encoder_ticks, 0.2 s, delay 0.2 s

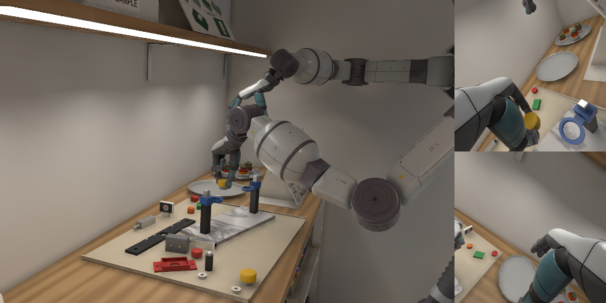R joints 99 41 -86 102 55 -75 65, 772 -106 1129, 0 0 -100, 100 0 0, 119, tips 21 -14 152, 30 130 154, 6 130 155. L joints 48 22 -23 92 40 -79 -11, 780 147 960, 2 2 -100, -81 58 0, 18, tips 21 -33 153, 23 -86 154, 9 -56 79. Torso joints 545. Base. Camera 376 1467 1327, 28 -94 -19, -95 -30 5
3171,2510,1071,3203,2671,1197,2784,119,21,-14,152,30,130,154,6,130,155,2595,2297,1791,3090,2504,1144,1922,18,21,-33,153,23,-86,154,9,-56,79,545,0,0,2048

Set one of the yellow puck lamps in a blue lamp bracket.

3171,2509,1070,3203,2671,1197,2784,119,21,-14,152,30,130,154,6,130,155,2549,2311,1787,3240,2481,1067,2015,2,22,-43,150,24,-76,152,9,-56,79,545,0,0,2048
